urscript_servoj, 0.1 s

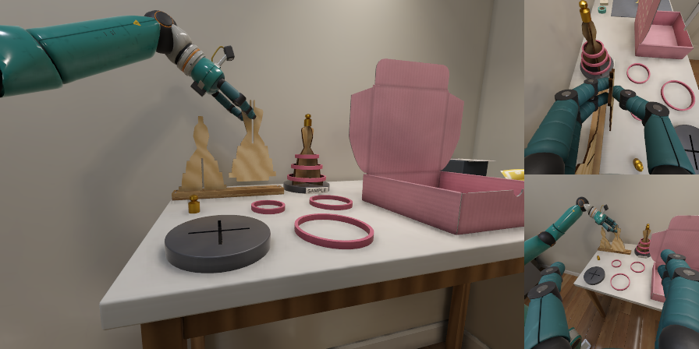R joints 2 91 90 144 -67 56 -57, 336 -187 371, 70 65 -29, 67 -74 -6, 126, tips 0 -75 146, 12 74 147, -12 74 147. L joints 98 54 -30 73 -85 75 -122, 694 116 203, 34 -69 -64, -91 -41 -4, 0, tips 0 8 145, 12 -8 146, -12 -8 146. Torso joints 352. Base. Head 8 8. Camera 183 13 133, 98 14 -14, 14 -99 0
servoj([0.0307, 1.5809, 1.5704, 2.5100, -1.1680, 0.9728, -0.9873]) # right
rq_move(0) # right
set_thumb([0.000, -0.075, 0.146]) # right
set_index([0.012, 0.074, 0.147]) # right
set_middle([-0.012, 0.074, 0.147]) # right
servoj([1.7025, 0.9457, -0.5198, 1.2713, -1.4857, 1.3132, -2.1208]) # left
rq_move(255) # left
set_thumb([0.000, 0.008, 0.145]) # left
set_index([0.012, -0.008, 0.146]) # left
set_middle([-0.012, -0.008, 0.146]) # left
set_torso([0.352])
set_base([0.000, 0.000, 0.0000])
set_head([0.1400, 0.1404])

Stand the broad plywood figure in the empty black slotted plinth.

servoj([0.0309, 1.5811, 1.5711, 2.5101, -1.1682, 0.9736, -0.9863]) # right
servoj([1.6147, 1.0369, -0.4795, 1.5039, -1.4560, 1.3035, -1.9937]) # left
rq_move(254) # left
set_thumb([0.000, -0.012, 0.134]) # left
set_index([0.012, 0.008, 0.138]) # left
set_middle([-0.012, 0.009, 0.138]) # left
set_head([0.1384, 0.1403])
